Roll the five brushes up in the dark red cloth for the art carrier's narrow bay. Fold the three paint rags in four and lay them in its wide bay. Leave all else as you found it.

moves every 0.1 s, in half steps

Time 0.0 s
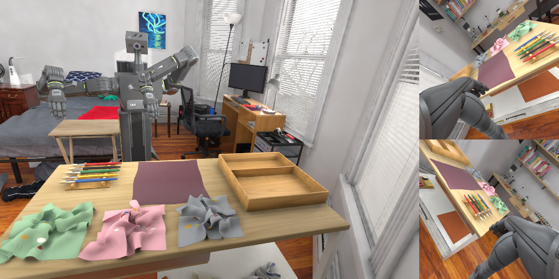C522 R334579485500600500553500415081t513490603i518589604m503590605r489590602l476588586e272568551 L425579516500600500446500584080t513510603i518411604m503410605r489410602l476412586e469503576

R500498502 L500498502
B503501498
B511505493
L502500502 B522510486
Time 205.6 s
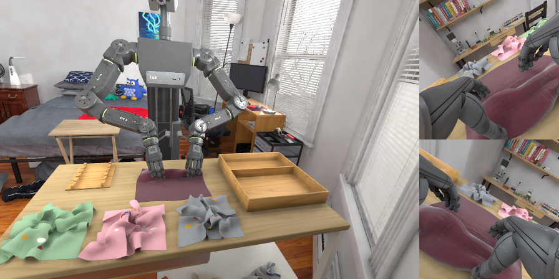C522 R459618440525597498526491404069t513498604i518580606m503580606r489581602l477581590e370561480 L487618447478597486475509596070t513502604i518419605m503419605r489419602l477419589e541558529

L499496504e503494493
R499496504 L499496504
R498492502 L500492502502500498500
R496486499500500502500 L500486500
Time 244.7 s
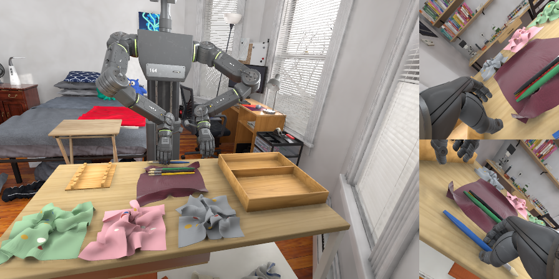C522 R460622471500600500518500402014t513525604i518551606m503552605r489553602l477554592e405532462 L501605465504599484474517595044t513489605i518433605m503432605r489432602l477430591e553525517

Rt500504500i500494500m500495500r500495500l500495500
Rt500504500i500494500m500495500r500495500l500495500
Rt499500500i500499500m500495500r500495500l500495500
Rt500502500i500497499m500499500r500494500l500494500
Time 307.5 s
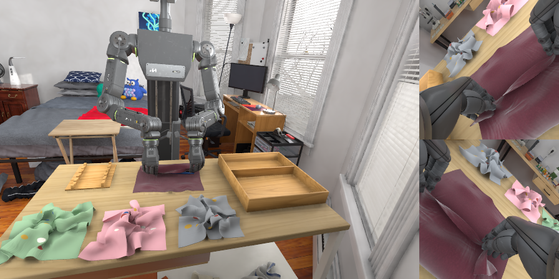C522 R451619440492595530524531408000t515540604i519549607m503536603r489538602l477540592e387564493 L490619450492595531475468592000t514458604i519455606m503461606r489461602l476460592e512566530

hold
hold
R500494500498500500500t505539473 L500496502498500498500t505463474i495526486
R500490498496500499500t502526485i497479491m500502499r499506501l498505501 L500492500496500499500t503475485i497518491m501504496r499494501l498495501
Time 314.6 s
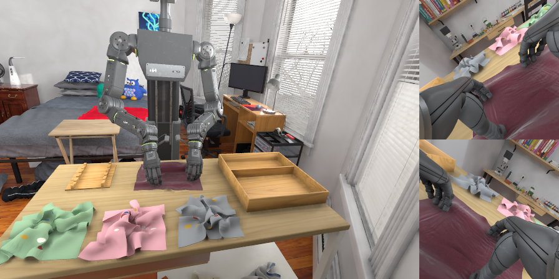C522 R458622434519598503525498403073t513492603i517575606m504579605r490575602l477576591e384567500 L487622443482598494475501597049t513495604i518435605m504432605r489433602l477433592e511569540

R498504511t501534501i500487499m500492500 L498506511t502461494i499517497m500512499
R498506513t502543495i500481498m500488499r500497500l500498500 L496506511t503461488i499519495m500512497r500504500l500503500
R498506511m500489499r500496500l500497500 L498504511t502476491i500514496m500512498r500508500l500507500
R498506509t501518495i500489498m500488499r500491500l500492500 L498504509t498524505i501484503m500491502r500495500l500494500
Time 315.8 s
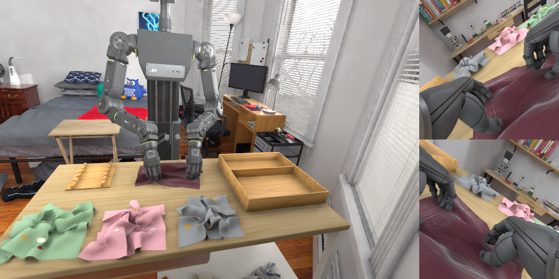C522 R457622437519598502526497403018t513525603i517554605m504558605r489552602l477554592e382568503 L487622445482598494475501597043t513489604i518433605m503434604r490428602l476430592e511569542

Rt500498501 Lm500494502r499503500
Rr500499500l500499500 Lt500502500m500494502r499504500
Lt500501500
Rr500499500l500499500 Lt500499500m499494502r500501500
hold
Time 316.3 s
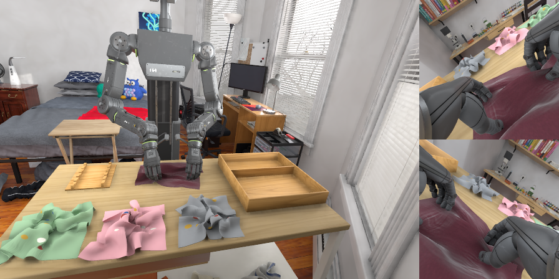C522 R457622437519598502526497403019t513524604i517554605m503557605r489551602l477552592e382568503 L487622445482598494474502597044t513490604i518433605m503433605r489432602l476430592e511569542

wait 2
Lm500494502
R498506502t500496501i500503501m500503501r500504501l499504501
R500506500504500501500t500486501i500514501m500513501r500513502l499515501
R499506496t500477500i500523500m500519501r500524501l498524499
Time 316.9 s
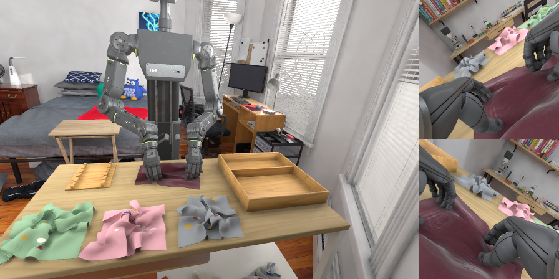C522 R457622437519598503526498403032t513518605i517562606m503562605r490555603l476562593e382568503 L487621445482598494474502597044t513489604i518433605m503432605r489432602l476430592e511569542

R501506494t500476500i500522500m500519501r500528500l500522497
R501508492t500480498i500514499m500519499r500525499l501515496
R502506491t500491499m500515499r500519498
R502506491t500498499m500513499r500512497
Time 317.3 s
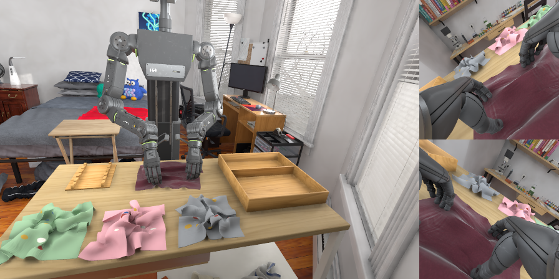C522 R457622436519598504526499403073t513496604i517581605m504583604r490584602l476581589e383568502 L487621445482598493474502597044t513489604i518433605m503432605r489432602l476430592e511569542

R502504491t500502500r500506498
R501504492r500497501
R501504492m500501501r500494502
R501504492t499502501m499499501
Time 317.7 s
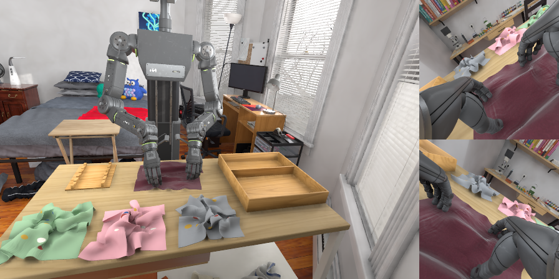C522 R458622435519598504526499403074t513497604i517581605m504587604r490584602l476581589e384567501 L487621445482598493474502597044t513489604i518433605m504432605r489432602l476430592e511569542

R502504491m499497502r500497501
R502504491m499496501r499497500
R502504491m499499501r499499500 Lm499495501
R502504491t500505501i500497501m500499501r500495500l500497502
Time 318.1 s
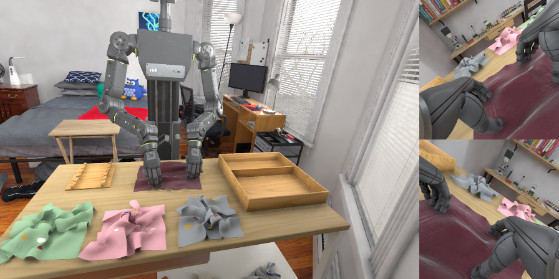C522 R458622433519598504526499403071t512498605i517581605m504583605r489581602l476581589e384567500 L487621445482598493474502597044t513489604i518433605m503432605r489432602l476430592e511569542

Rt500510501i500494501m500498501
R501504494t501513501i500493501m500498501
R501506494 Lm500496501
R501506494t500506500i500498500m500499500r500499500l500499501
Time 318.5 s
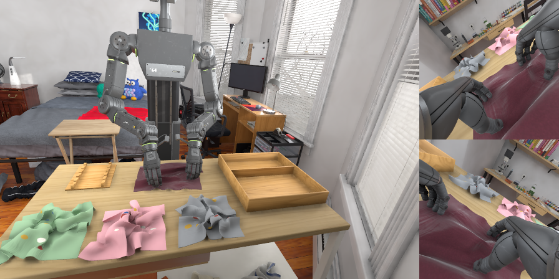C522 R458622432519598504526499403056t513508606i517574606m504579605r490577602l476578591e385567499 L487622445482598494475502597044t513489604i518433605m503432605r489432602l476430592e511569542

R501504496t500500499i500500499r500498500l500498501
Rt499498499i500501499
Rm499500500r500497500l500498501
Rt499500500i500499500m499499501r500496500l500496500
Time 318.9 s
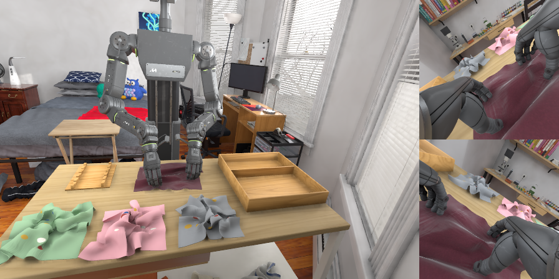C522 R458622432519598504526499403057t513506605i517574605m504578605r490574602l476575592e385567498 L487622445482598494474502597044t513489604i518433605m503432605r489432602l476430592e511569542

Rr500496500
hold
Rt500499500
hold
Rt497486499
Rt497481497 Lm499496502
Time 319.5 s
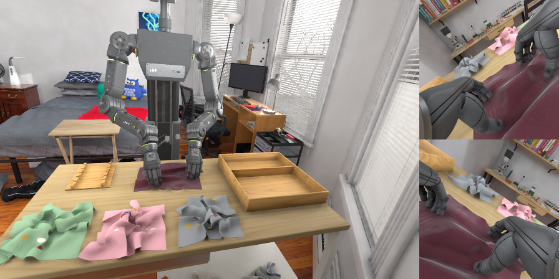C522 R459622432519598504526499403060t512503605i517573606m503577605r490571602l476572591e385567498 L487622445482598494474502597044t513489604i518433605m504432605r489432602l476430592e511569542

hold
hold
hold
hold
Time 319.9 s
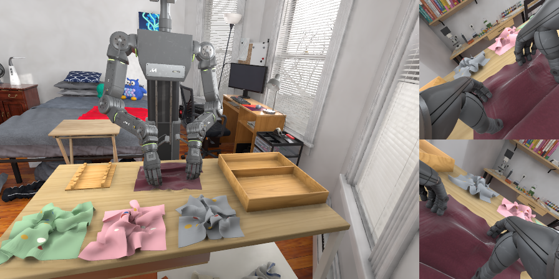C522 R459622432519598504526499403075t510487602i517573606m503577605r490571602l476572591e385567498 L487621445482598493475502597044t513489604i518433605m503432605r489432602l476430592e511569542

hold
hold
hold
hold
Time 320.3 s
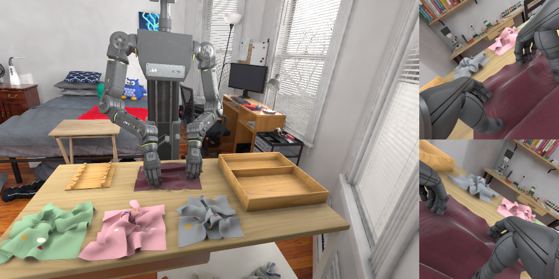C522 R459622432519598504526499403075t510487602i517573606m503577605r490571602l476572591e385567498 L487621445482598493475502597044t513489604i518433605m503432605r489432602l476430592e511569542

Lt498512500
Lt497515500
hold
hold
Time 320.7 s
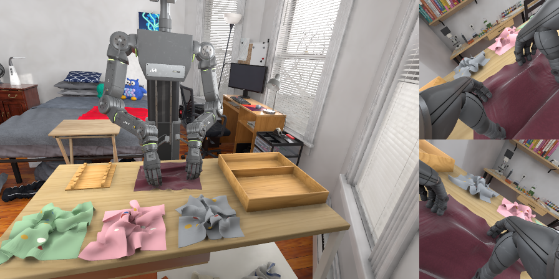C522 R459622432519598504526499403076t510487602i517573606m503577605r490571602l476572591e385567498 L487621445482598493475502597057t510502605i518433605m503432605r489432602l476430592e511569542

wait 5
Rt500497499
hold
hold
hold
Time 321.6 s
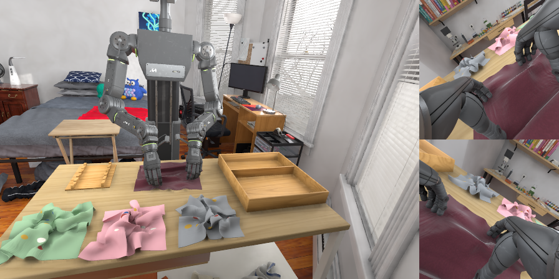C522 R459622432519598504526499403078t510485601i517573606m503577605r490571602l476572591e385567498 L487621445482598493475502597059t510504604i518433605m503432605r489432602l476430592e511569542

hold
hold
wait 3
R498490502500500500500t503510504i500496500m500494500r500495500l500493500
R497482505t503516504i500490500m500489500r500489500l500488500
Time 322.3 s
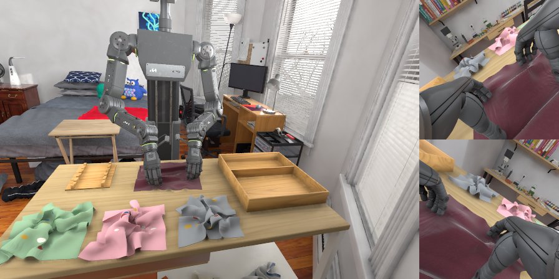C522 R458621432519598504526499403071t511489603i517571606m503574605r490568602l476568592e385567498 L487621445482598493475502597059t510504604i518433605m503433605r489432602l476430592e511569542

R498478509i500489500m500488500r500488500l500494500
R498484513t501511501i500489500m500488500r500495500l501494500
R499490516t500509500i500494500r500497500
R499496516t500509500i500496500m500495500
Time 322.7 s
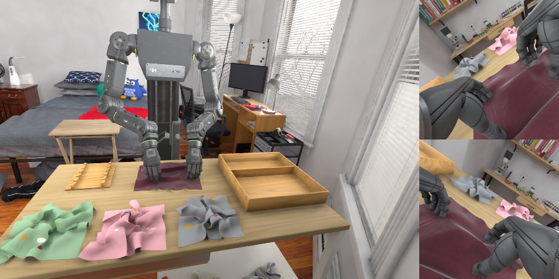C522 R458618434519598503526499403043t513505605i517559606m503561605r490559602l477560592e384567500 L487621445482598493475502597059t510504604i518433605m503433605r489432602l476430592e511570542

R499498516t500509500m500496500l500499500
R497500517t500509500
R497502519498500498500t500510500
R497502517t500508499i500494499m500497500r500497500l500498500
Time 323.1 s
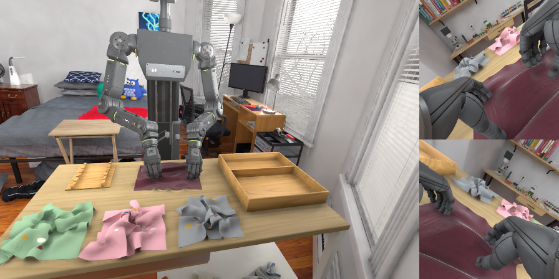C522 R458619436519598503526498403029t513516605i517557606m503558605r490558602l477560592e383568501 L487621445482598494475502597059t510504604i518433605m503433605r489432602l476430592e511569542

R497504515t502523494i500485496m500492498r500492500l500492500
R498504511t500505499i500498500m500499500r500499500l500499500
R498508509t500499501i500506501m500503500r500503500l500503500
R499510506
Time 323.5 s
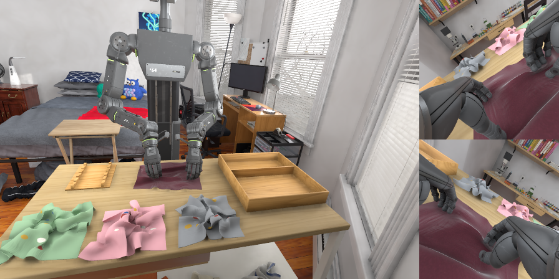C522 R457619438520598502526497403019t513523604i517554605m503556605r490557602l477558592e382568503 L487621445482598493475502597059t510504604i518433605m503432605r489432602l476430592e511569542

Ri500507501
R500506502
Ri500501500
hold
hold
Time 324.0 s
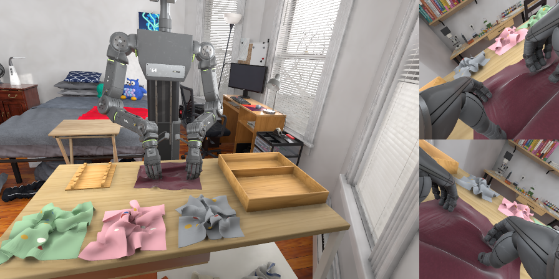C522 R457620438519598503526497403024t513521605i517558605m503558605r490558603l477560592e382568504 L487621445482598493475502597059t510504604i518433605m503432605r489432602l476430592e511569542

hold
hold
hold
R502500500
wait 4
R500504500
R500508500
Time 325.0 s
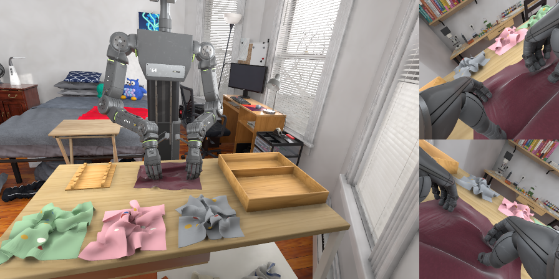C522 R457621438519598503526497403024t513521605i517558605m503558605r490558603l477560592e382568504 L487621445482598493475502597059t510504604i518433605m503432605r489432602l476430592e511569542

R500512500
R500512502
R500510502
hold
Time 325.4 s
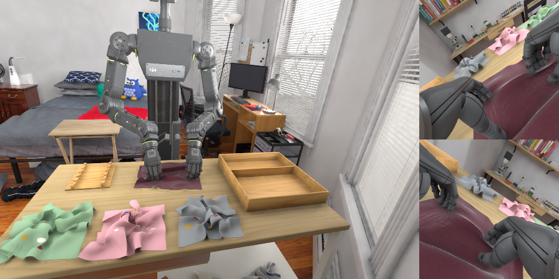C522 R457622438520598502526497403024t513521605i517558605m503558605r490558602l477560592e383568504 L487621445482598493475502597059t510504604i518433605m503432606r489432602l476430592e511569542

R500508502
R500506502
hold
Rt500500499r500499499
hold
Rm500500501
Rt499500500
Rr500501501
R498504502500500500500t497484500
Rt496478501
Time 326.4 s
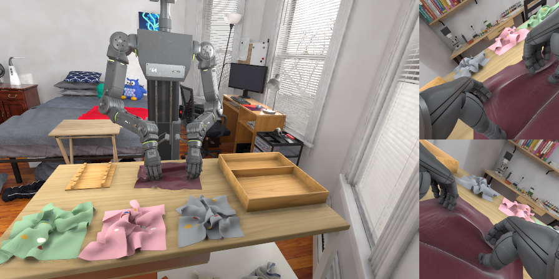C522 R458622438519598502526497403026t512519604i517558605m503557605r490558602l477560592e383568504 L487621445482598493475502597059t510504604i518433605m503432606r489432602l476430592e511569542

Rt496479501
Rt496483500
Rt497489498
hold
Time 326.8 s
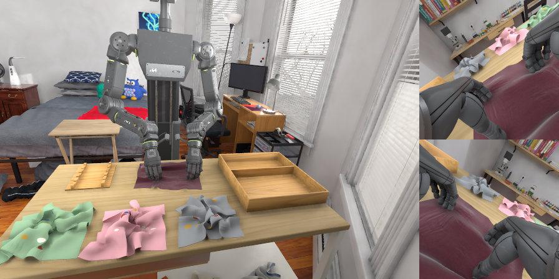C522 R457622438519598502526497403047t509498605i517558605m504558606r490559602l477560592e383568503 L487621445482598493475502597059t510504604i518433605m503432606r489432602l476430592e511569542

hold
hold
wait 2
Lt499507498
hold
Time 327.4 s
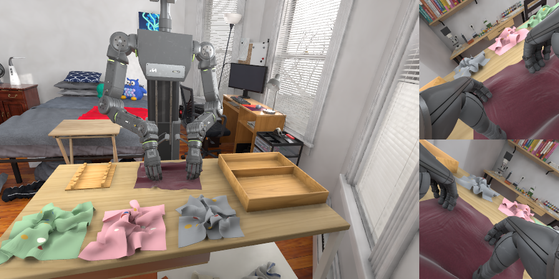C522 R457622438519598502526497403050t508496604i517558605m504558605r490559602l477560592e383568504 L487621445482598493475502597060t510505604i518433605m503432606r489432602l476430592e511569542

hold
hold
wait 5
R498492502t504505500i500506500m500506500r500506500l500506500 L500494502t504489502i500504500m500504500r500504500l500504500
R498480502t504511500 L500480500t504483502
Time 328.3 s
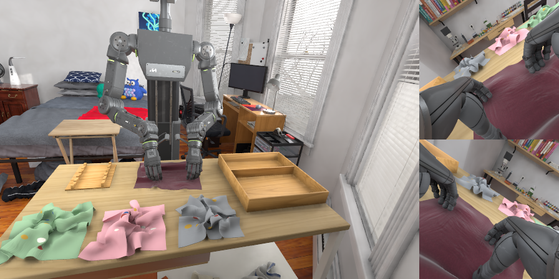C522 R457622438519598502526497403050t509496604i517559605m504559605r490560602l477561592e382568504 L487621445482598494475502597063t510509603i518433605m503432606r489432602l476431592e511569542

R497472496500500502500t504512500 L501474494502498500500t503484501
R492472489499500504500t502511500 L501474486504498497500t501488500
R488478482499500508500t501501500i500498500m500498500r500498500l500499500 L504482477505498495500t500489500
R485486476500500510500t501516499i500488498m500492499r500492500l500493500 L506488466504500491500t500491500i500507499m500505499r500506500l500505500
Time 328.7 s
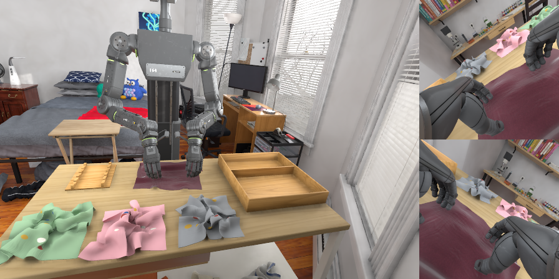C522 R456617436517598502526497403042t513509604i517563605m504563605r490564602l477565592e382568502 L487618443483599495474500596041t513491604i518436605m503436606r489435602l476434592e511569540

R485492472500500512500t500504500i501500500m500501500r500500499l500501500 L505494462506500489500t500498500i499500500m500500499r500501500l501500500
R482498471501500514500t500506500i500501500m500502500r500503500l500502500 L505498460506500487500t500498500i499500500m500500499e498484447
R480500469499500514500t499499500i500507500m500505500 L503500461506500487500i500497500m500498500e505480442
R480502469499500514500i500503500m500502500r500502500 L505500460503500485500e504478442
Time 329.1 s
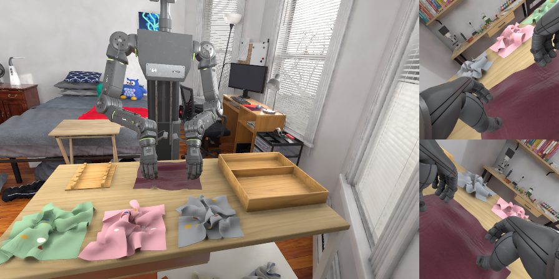C522 R454617431510599502526500403034t513516604i518561605m504563605r490564602l477565592e383566499 L488617437490599499474499596036t513486604i517438605m503437605r489437602l477434592e511567532

R480502469499500514500 L503502461504500487500
R480502471499500514500 L502502465504500487500
R484502479498500513500 L501502471504500489500
R489502484500500510500 L500500480502500491500
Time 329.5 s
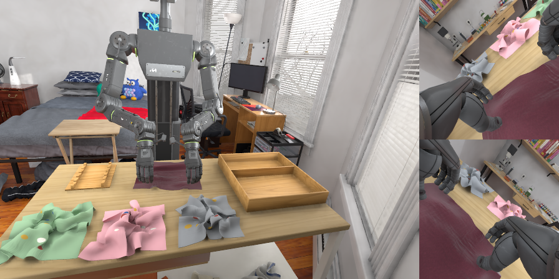C522 R450618426502600502526501403035t512515604i518563605m504564605r490564602l477565592e384565495 L489618430497600501474498596036t513486605i518437605m503437605r489436602l477434592e509564524

hold
hold
R498498500
R498498502
hold
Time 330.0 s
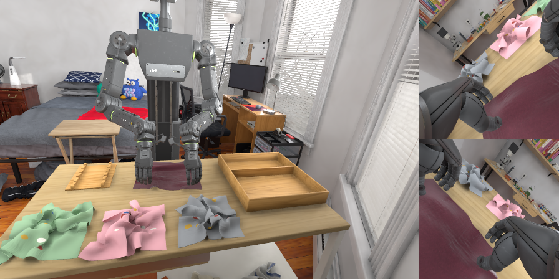C522 R449618425500600502526502403036t512515604i518563605m504564605r490564602l477565592e384564494 L489618429499600502474498596036t513486605i518437605m503437605r489436602l477434592e508563522

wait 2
R498504502 L500502502
R499508504 L500508502
R499514506 L500512500
R499518506 L500514500
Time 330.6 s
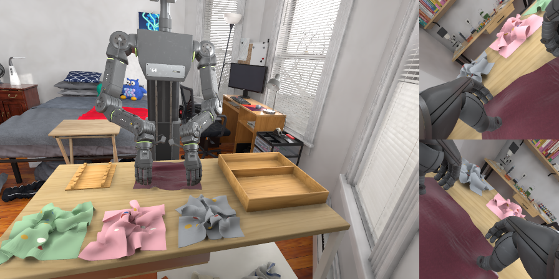C522 R449619425499600502526502403036t512515604i518563605m504564605r490564602l477565592e384565494 L489619429499600502474498596036t513486605i518437605m503437605r489436602l477434592e508563522

R499518504 L500514500
R501514504 L500512502
L500508502
hold
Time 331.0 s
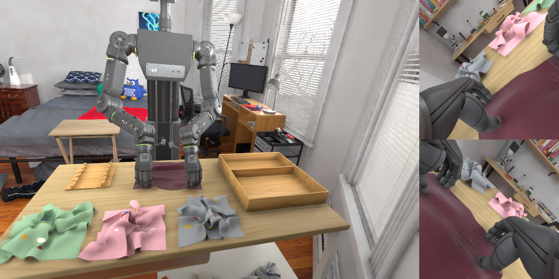C522 R449622426499600502526502403036t512515604i518563605m504564605r490564602l477565592e385565495 L489621429499600502474498596036t513486605i518437605m503437605r489436602l477434592e507563521

R500500502
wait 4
R498502502 L500500502
R498504502 L500502502
R498506502 L500504502
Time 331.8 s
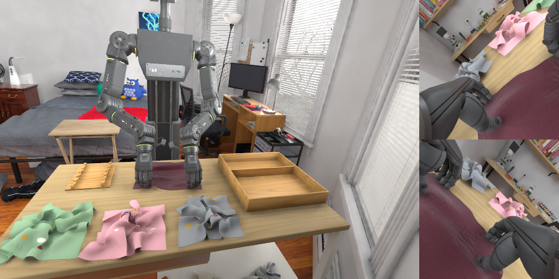C522 R449622426500600502526502403035t512515604i518563605m504564605r490564602l477565592e385565495 L489622429499600502474498596036t513486605i518437605m503437605r489436602l477434592e507563521

R500508502 L500506502
Li500499501m500499501
R500506502500500500500
hold
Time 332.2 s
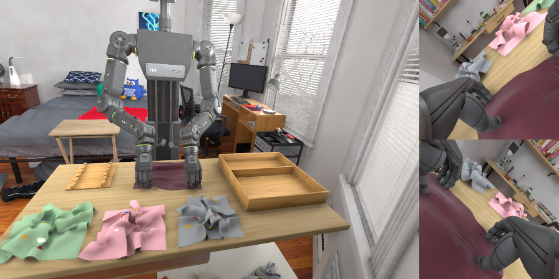C522 R449622426500600501526501403035t512515604i518563605m503563605r490564602l477565592e385565495 L489622429499600501474499596035t513485605i518437605m503437605r489436602l477434592e507563521

Ri500501501
hold
R498506502 Li500498500
Lm501498500
Rt500501500i500499500m500500501r500499500l500499500 Lt500499500i500501500m500500501r500501500
R498506502500500500500t500505500i500494500m500495500r500495500l500495500 Lt500495500i500504500m500504500r500505500l500504500
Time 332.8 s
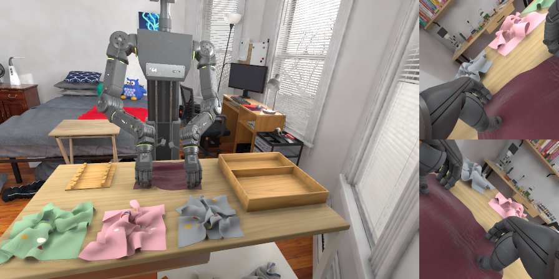C522 R449622426500600500526500403034t512516604i518563606m503563605r490564602l477565592e385565495 L489622429499600501474499596034t513485605i518438605m503437605r489437602l477434592e507563521

R498506502496500501500 L500504502500500500500
Rt500504500i500494500m500495500r500495500l500495500 Lt500495500i500505500m500505500r500505500l500504500
Rt500504500i500494500m500495500r500495500l500495500 Lt500495500m500504500r500505500l500504500
Ri500494500m500495500r500495500l500495500 Li500505500m500504500r500505500l500504500
